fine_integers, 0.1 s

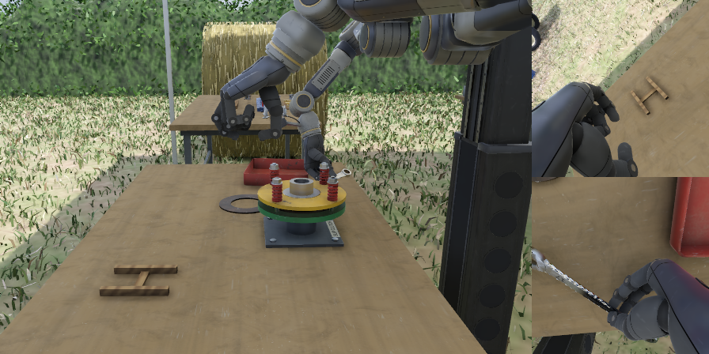R 196 -264 59, -58 69 -43, 29 -31 -90, 1, tips 16 39 125, 23 55 125, 4 56 126, -10 37 59, -21 38 55. L 426 270 273, 0 0 -100, -99 17 0, 17, tips 17 -24 107, 17 -70 108, 6 -43 74, -10 -40 66, -22 -39 60. Base. Camera 421 985 424, -3 -96 -28, -100 3 -1
19586,-26366,5898,-19066,-7166,4303,95,1648,3947,12450,2273,5519,12464,381,5565,12551,-962,3746,5888,-2100,3773,5472,42619,27041,27328,20205,-24031,5,1734,1732,-2420,10674,1724,-6988,10806,641,-4320,7394,-1006,-4033,6557,-2158,-3880,5956,0,0,0

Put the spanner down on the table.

19576,-26257,4424,-21398,-8057,3565,0,1601,5090,12051,2107,4494,12034,390,5431,12498,-938,3764,5876,-2046,3784,5468,42664,27102,27325,20202,-24027,17,1747,1739,-2427,10673,1722,-6993,10801,642,-4321,7405,-1012,-4027,6564,-2070,-3905,6006,-5,11,1
